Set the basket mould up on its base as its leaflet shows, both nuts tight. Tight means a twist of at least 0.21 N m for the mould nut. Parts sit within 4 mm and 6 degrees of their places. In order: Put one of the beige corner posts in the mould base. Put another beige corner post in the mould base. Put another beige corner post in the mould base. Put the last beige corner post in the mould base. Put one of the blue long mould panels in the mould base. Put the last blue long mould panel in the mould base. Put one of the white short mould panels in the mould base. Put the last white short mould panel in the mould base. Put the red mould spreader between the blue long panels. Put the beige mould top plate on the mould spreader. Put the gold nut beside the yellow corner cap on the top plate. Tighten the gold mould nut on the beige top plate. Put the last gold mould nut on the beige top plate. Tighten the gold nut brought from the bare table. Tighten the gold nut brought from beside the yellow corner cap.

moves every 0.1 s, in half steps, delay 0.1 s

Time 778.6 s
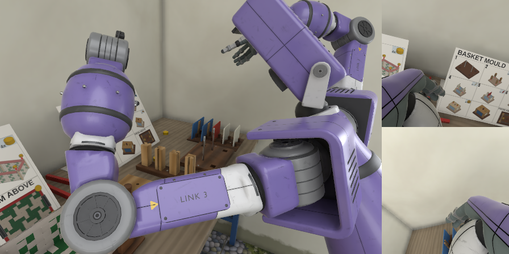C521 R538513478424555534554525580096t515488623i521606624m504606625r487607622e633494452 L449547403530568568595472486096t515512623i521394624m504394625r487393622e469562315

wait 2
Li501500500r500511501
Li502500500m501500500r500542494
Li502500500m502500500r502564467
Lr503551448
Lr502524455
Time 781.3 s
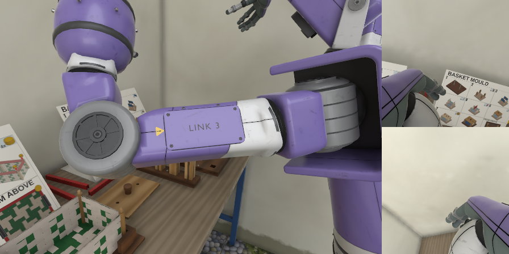C521 R539479477423554535554525581096t515488623i521606624m504606625r487607622e636455437 L449513403529567568595473486096t515512623i523394624m506394625r490460566e472532320

R500458500e501450494 L500458500e512456500
R500460500e503450496 L500460500e513456498
R500458500e500452498 L500456500e514454499
R498462502e500454502 L498464502e516458501
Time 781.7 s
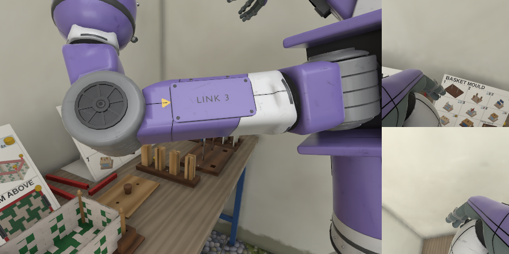C521 R539471477423553535554525581096t515488623i521606624m504606625r487607622e636447436 L449505402529567568595473486096t515512623i523394624m506394625r490460566e474525320

R497472504e497456504 L498474502e520464500
R495488505498500498500e495464505 L495490503498500500500e521474498
R495502507 L495504503498500498500e512492502
R495506505 L497508504
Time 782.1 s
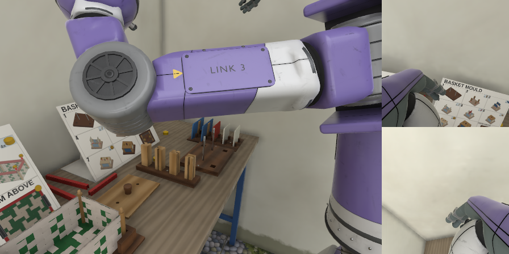C521 R539465477423554535554525581096t515488623i521606624m504606625r487607622e636438436 L449499403529567568595473486096t515512623i523394624m506394625r490460566e478517320

R498504502
hold
hold
hold
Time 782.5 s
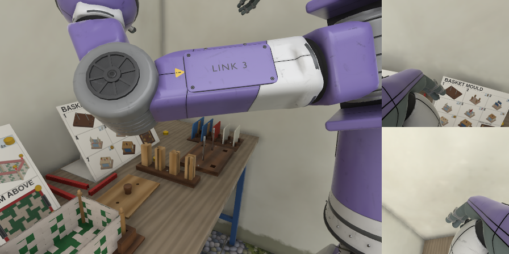C521 R538466478424555534554525580096t515488623i521606624m504606625r487607622e634438437 L449500403530567568595472486096t515512623i523394624m506394625r490460566e478518321

R500500500498500500500 L500498500
R501508504494500501500
R504522509487500502500
R508536514481498505500
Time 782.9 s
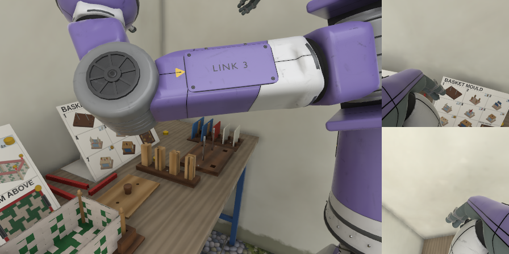C521 R538468479424555533554527580096t515488623i521606624m504606625r487607622e635439438 L449500403530567568595472486096t515512623i523394624m506394625r490460566e478518321

R509550518475498505500
R510566520466500508500
R510578520459500511500
R513588519453500512500
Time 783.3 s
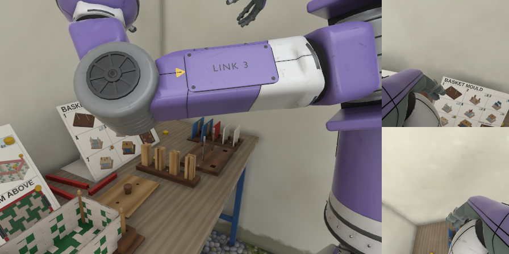C521 R540479482421558521552545573096t515488623i521606624m504606625r487607622e638446447 L449500403530567568595472486096t515512623i523394624m506394625r490460566e478518321

R515598517446500514500e529558550
R516606513442502518500
R517612505437506521500
R518616499434510524500
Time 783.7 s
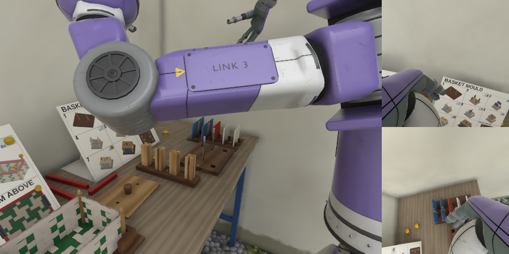C521 R542500484415552500546574549096t515488623i521606624m504606625r487607622e645460457 L449500403530567568595472486096t515512623i523394624m506394625r490460566e478518321

R521618496430514528500
R524618492427518529500e547606531
R527618489423522530500e551612520
R527614485423528530500e555618508
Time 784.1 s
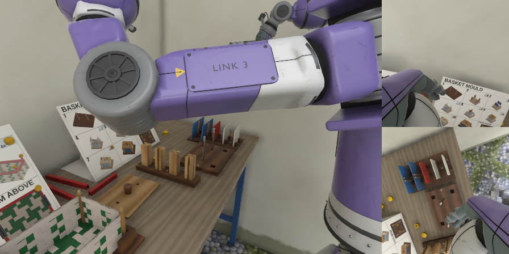C521 R546523482406531488531595501096t515488623i521606624m504606625r487607622e655481464 L449500403530567568595472486096t515512623i523394624m506394625r490460566e478518321

R532614484421536532500e558626495
R537610485423542530500
R541614485424548526500
R548616484425552523500e557616447
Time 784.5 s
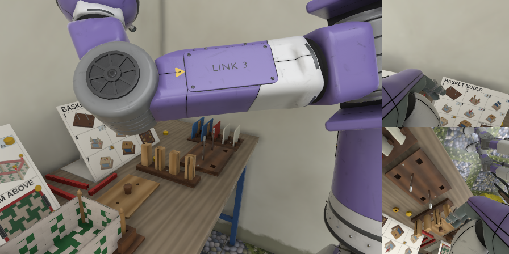C521 R552543480400509501507586449096t515488623i521606624m504606625r487607622e664501463 L449500403530567568595472486096t515512623i523394624m506394625r490460566e478518321

R554618482425556521500e558606431
R564626475426562517500e557602415
R567624468429562511500e551592404
R573628459429564507500e546580393
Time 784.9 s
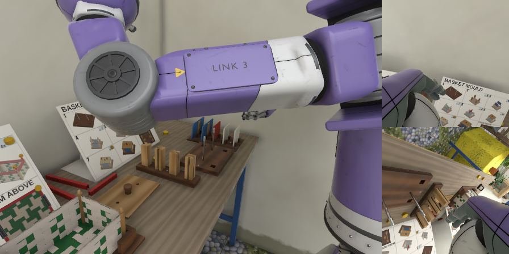C521 R565571477410506543463541417096t515488623i521606624m504606625r487607622e678529444 L449500403530567568595472486096t515512623i523394624m506394625r490460566e478518321

R577626447430562503500e539566387
R578626433433560498500e534552382
R575618423436558496500e526540383
R574610410436556494500e520528382
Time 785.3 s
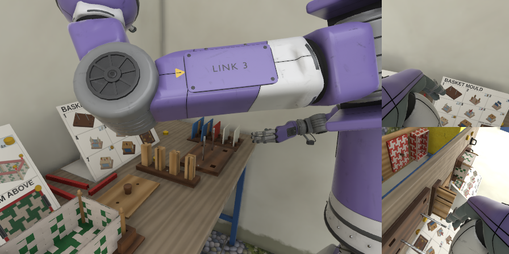C521 R582598467435534569427501431096t515488623i521606624m504606625r487607622e685541420 L449500403530567568595472486096t515512623i523394624m506394625r490460566e478517321

R572602399438552493500e514518383
R563588394443548491500e506512391
R555578390445544490500 Le497502504
R547568391449540490500
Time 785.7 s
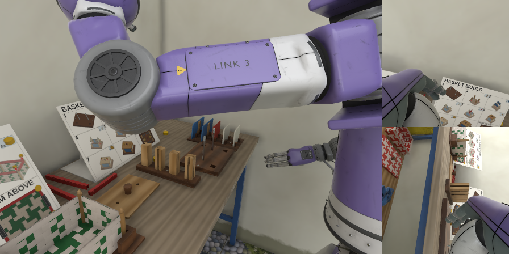C521 R595617449460562567409484461096t515488623i521606624m504606625r487607622e687543402 L449499403529567568595473486096t515512623i523394624m506394625r490460566e478517321

R531542402456534496500
R530544404458530494500
R522532415464526495500
R516524426471522494500
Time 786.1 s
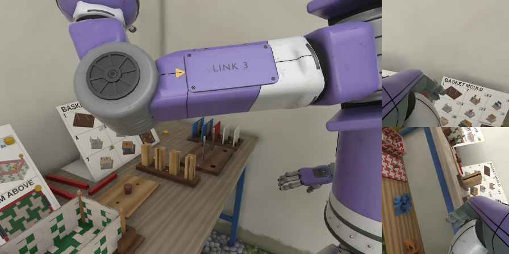C521 R605631425482586548402481496096t515488623i521606624m504606625r487607622e686542380 L449500403530567568595472486096t515512623i523394624m506394625r490460566e478518321

R511516441476516496500
R506510454482512499500
R505506474490506500500
R503504486494504499500
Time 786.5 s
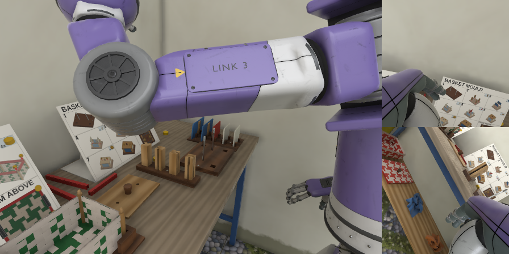C521 R607634413488593536402484509096t515488623i521606624m504606625r487607622e684540373 L449500403530567568595472486096t515512623i523394624m506394625r490460566e478518321

hold
hold
hold
B500499500
B501496499
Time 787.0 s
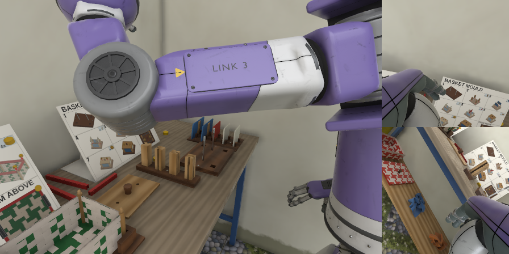C521 R608635412489593534402485510096t515488623i521606624m504606625r487607622e684540373 L449500403530567568595472486096t515512623i523394624m506394625r490460566e478518321

B503491497
B504486495
B505481493
B506477492
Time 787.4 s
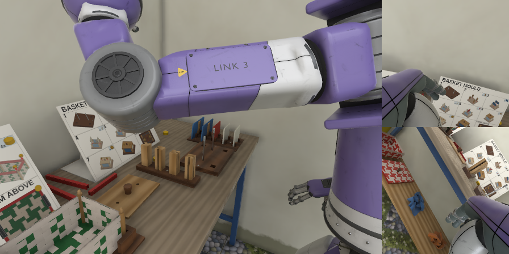C521 R609635414489593535402485511096t515488623i521606624m504606625r487607622e686540375 L450500407530567568595472485096t515512623i523394624m506394625r490460566e479518325

B508473491
B508470490
B509467488
B510463487
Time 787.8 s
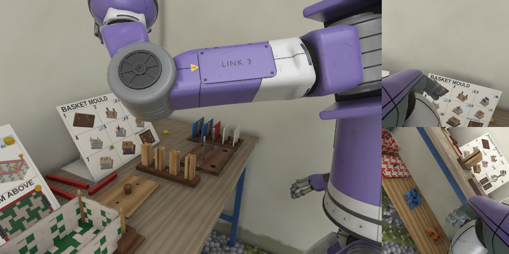C521 R617635425490593535402485514096t515488623i521606624m504606625r487607622e693540385 L457500422532567567594472482096t515512623i523394624m506394625r490460566e485518341

B510462487
B510461487
B511461486
B511460486
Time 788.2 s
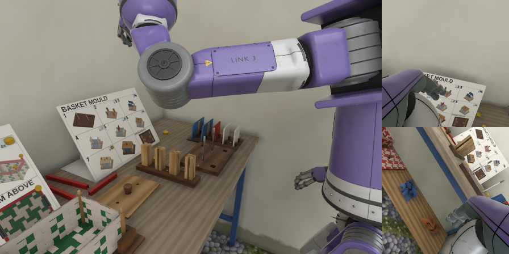C521 R626635437491593535403485517096t515488623i521606624m504606625r487607622e699540393 L467500440534567565594472479096t515512623i523394624m506394625r490460566e490518355

B511460486
B510462487
B510464488
B509466489
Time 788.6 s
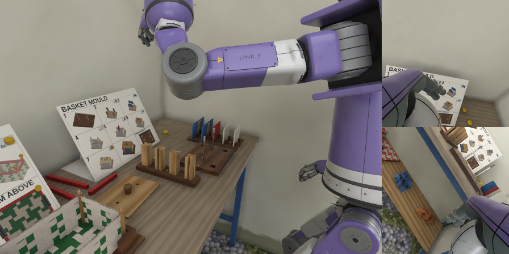C521 R638635452493593535404484521096t515488623i521606624m504606625r487607622e710540406 L479500462537567564593472475096t515512623i523394624m506394625r490460566e499518379

B508468489
B508471490
B507476491
B506480493
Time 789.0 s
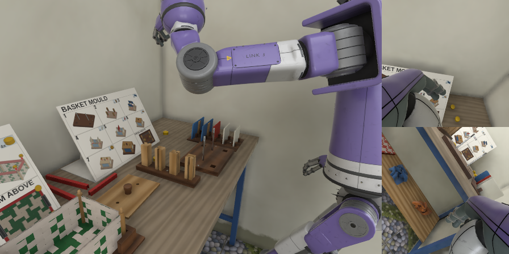C521 R646635462494593536404484524096t515488623i521606624m504606625r487607622e716540412 L487500475539567563592472473096t515512623i523394624m506394625r490460566e504518390

B504485495
B503489497
hold
hold
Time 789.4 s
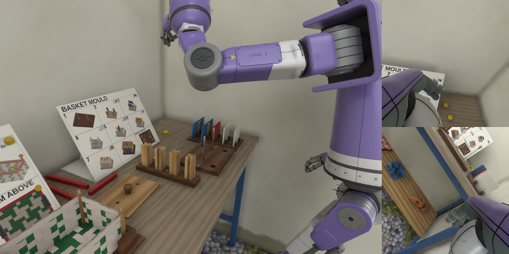C521 R651635467494593536405484526096t515488623i521606624m504606625r487607622e720540417 L492500484540567562592472471096t515512623i523394624m506394625r490460566e508518398

hold
hold
hold
hold
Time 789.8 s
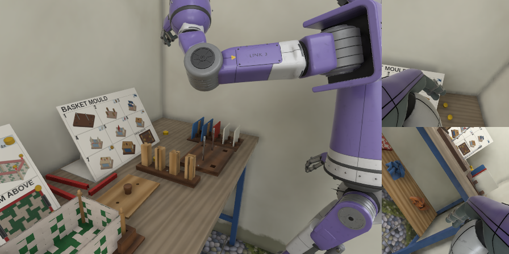C521 R650635467494593536405485526096t515488623i521606624m504606625r487607622e720540417 L492500483540567562592472471096t515512623i523394624m506394625r490460566e508518398

L495514493t500495501i500509501m500506500
L485532483504502503500t500489501i500514501m500511500
L471562470505502505500t500489501i501514500m500512500
L461584460507504505500t500488500i501511500m500512500
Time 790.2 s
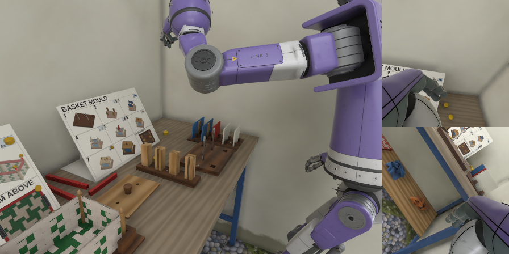C521 R650635467494593536405485526096t515488623i521606624m504606625r487607622e720540417 L490504481539567563592474470085t515504624i523406625m506402625r490460566e509522391

L454602451509504506500t500488500i500512500m500512500
L451608446511506506500t500487500i500513500m500512500
L451614444511506508500t500487500i500511500m500512500
L451612446511504508500t500489500i500505500m500511500
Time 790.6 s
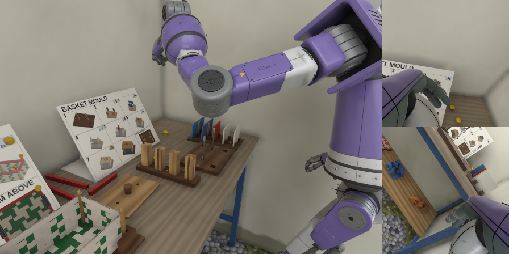C521 R650635467494593536405485526096t515488623i521606624m504606625r487607622e720540417 L481525471539564566592480465056t515490624i524421625m506417625r490460566e514533373

L449614446509504508500t500497500i500503500m500505500
L449612448509504506500t500498500m500503500
L449612448509504506500
L451614448511504506500t500491499i499505500m500505499r500500498
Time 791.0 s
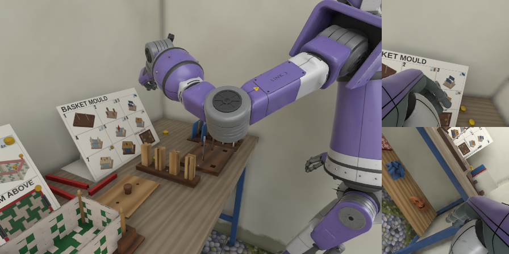C521 R650635467494593536405484526096t515488623i521606624m504606625r487607622e720540417 L472545462538562569591487462044t515483624i524425625m506424625r490460566e520539364

L451614446511506508500t500499500i500501500m500501500r500500501
L451610446509506508500t500492499i500504499m500504499r500500499
L453606448509504508500t500502500i500498500m501498500r500500501
L457600455509504506500
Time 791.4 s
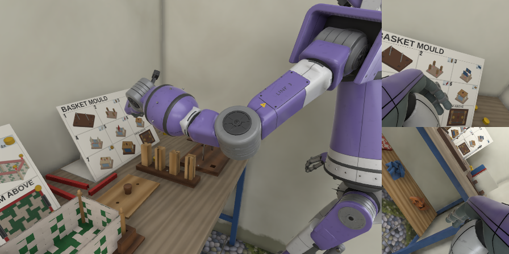C521 R650635467494593536405484526096t515488623i521606624m504606625r487607622e720540417 L461568451537558572590494458036t515479624i524428625m506427625r490460566e527549364

L468576466507504505500
L480548478503502505500
L490522490
hold
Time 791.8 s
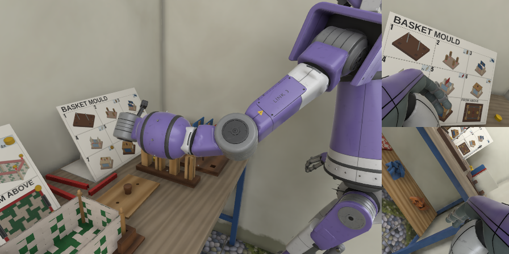C521 R650635467494593536405485526096t515488623i521606624m504606625r487607622e720540417 L454584443537556574590500455039t515480624i523426625m507426625r490460566e527553371

L500500500
hold
hold
hold
L498500500
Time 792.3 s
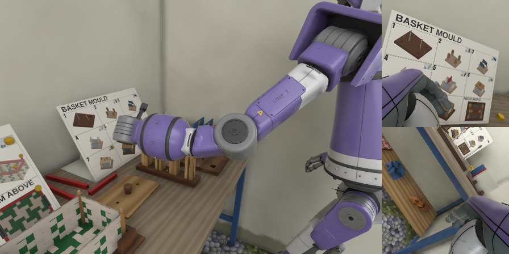C521 R650635467494593536405485526096t515488623i521606624m504606625r487607622e720540417 L454584443537556574590500456039t515480624i523426625m507426625r490460566e527553371

hold
L498498500
hold
hold
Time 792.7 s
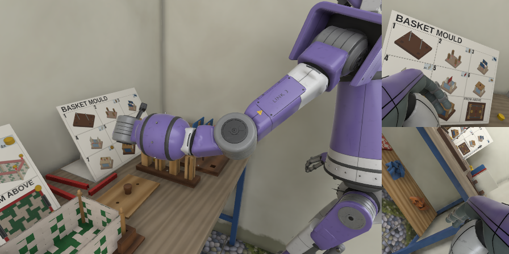C521 R650635467494593536405485526096t515488623i521606624m504606625r487607622e720540417 L454584443537556574590500456039t515480624i523426625m507426625r490460566e527553371

hold
L503512507
L506524513
L508534520
L510538522
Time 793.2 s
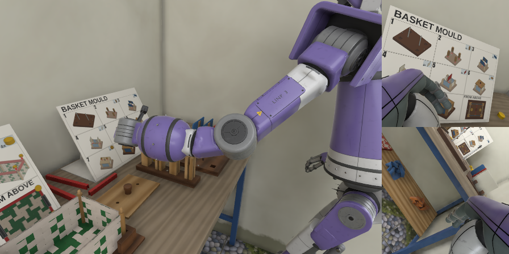C521 R650635467494593536405485526096t515488623i521606624m504606625r487607622e720540417 L455588445537556574590500456039t515480624i523426625m507426625r490460566e528555374

L512542525
L512542525
L511542527
L509542526
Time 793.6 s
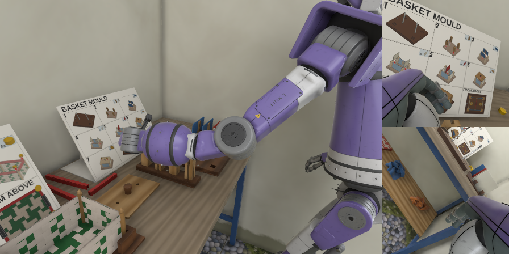C521 R650635467494593536405485526096t515488623i521606624m504606625r487607622e720540417 L457597450537556574590500455039t515480624i523426625m507426625r490460566e529558379

L508534522
L507530516
L504518509
hold
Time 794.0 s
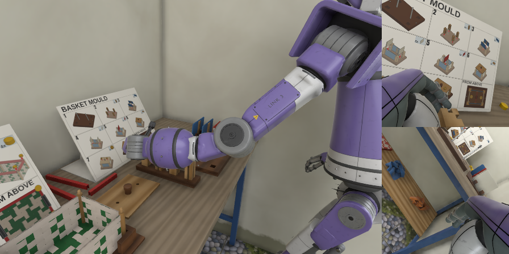C521 R650635467494593536405485526096t515488623i521606624m504606625r487607622e720540417 L459603454537556574590500456039t515480624i523426625m507426625r490460566e529559383

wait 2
Lt500496500i500505500m500504500
hold
Li500505500m500504500
Lt500497500i500505500m500504500
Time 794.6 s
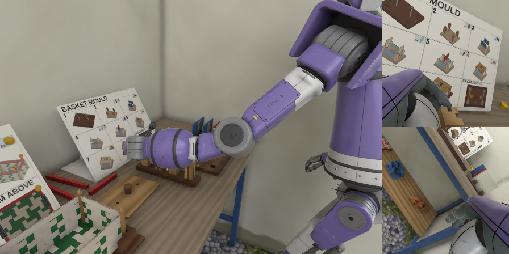C521 R650635467494593536405485526096t515488623i521606624m504606625r487607622e720540417 L459603454537556574590500456032t515477624i523431625m507429625r490460566e530559383

Lt500497500i500505500m500504500
Li500505500m500504500
Lt500502500i500500499m500504500
Lm500504500
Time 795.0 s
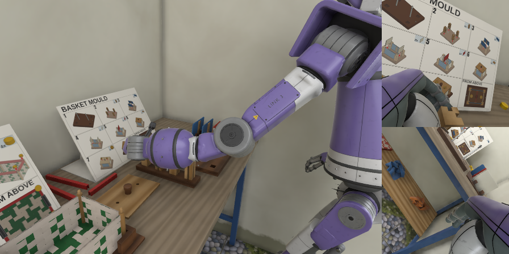C521 R650635467494593536405485526096t515488623i521606624m504606625r487607622e720540417 L459603454537556574590500456028t515476624i524434626m507433625r490460566e529559383

Lt500495499i500503499m499501499
Lt501486498i500507499m499502499r500499498
Lt501480496i499510499m499505498r500500497
Li499510498m500507498r500500497
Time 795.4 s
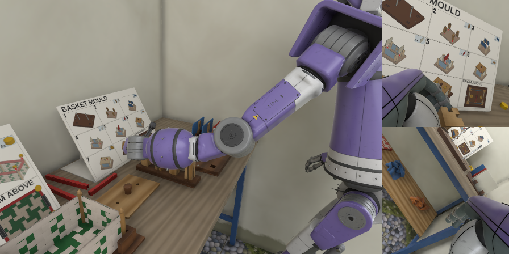C521 R650635467494593536405485526096t515488623i521606624m504606625r487607622e720540417 L459603454537556574590500456026t515475624i524435625m506434625r490459565e529559383

L500492500i498511497m500508497r500500497
L500476500r500500497
L500454500
L504436501r500499497
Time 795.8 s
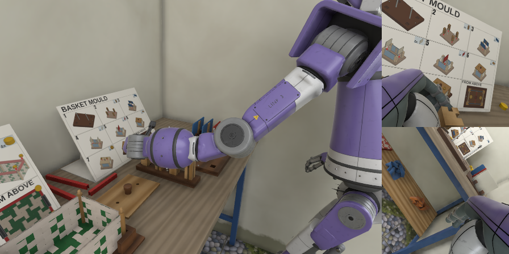C521 R650635467494593536405485526096t515488623i521606624m504606625r487607622e720540417 L459600454537556574590500456025t515475624i524435626m506434625r490460561e530559381

L510418500
L520396500
L537384499t503483496r500499497
L557390498e507472420
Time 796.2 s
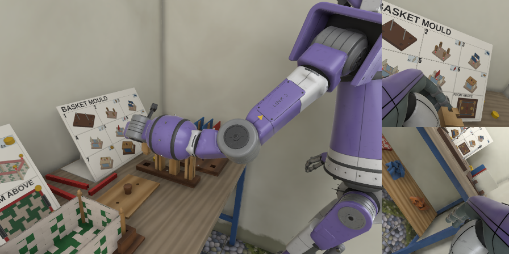C521 R650635467494593536405485526096t515488623i521606624m504606625r487607622e720540417 L461581454536556574590500456025t514475624i524435626m506434625r490459558e530556369

L584414499e519478420
L610448500
L628474501
L634492501
